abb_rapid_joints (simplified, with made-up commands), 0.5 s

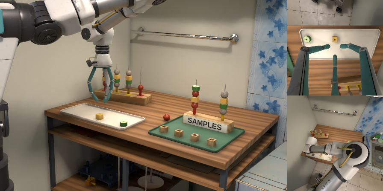R joints 44 117 -67 134 89 -61 32, 271 -542 91, 0 -1 -100, 98 -18 0, 40, tips 0 -27 200, 23 13 200, -23 13 200. Torso joints 329. Base. Camera -1031 156 501, 79 -56 -26, -57 -82 2
MoveAbsJ [44.4,117.2,-66.6,134.5,89.3,-61.0,32.3], v10, fine, tool0;
g_MoveTo 40.0;
Set_thumb [0.0,-26.6,199.6];
Set_index [22.9,12.8,199.8];
Set_middle [-23.0,12.9,199.6];
Set_torso [329.5];
Set_base [0.0,0.0,0.0];

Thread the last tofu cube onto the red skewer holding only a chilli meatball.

MoveAbsJ [42.9,116.6,-69.9,137.9,84.1,-57.5,37.6], v80, fine, tool0;
g_MoveTo 39.8;
Set_index [23.0,12.8,199.8];
Set_middle [-22.9,12.8,199.6];
Set_base [-0.1,0.0,0.0];
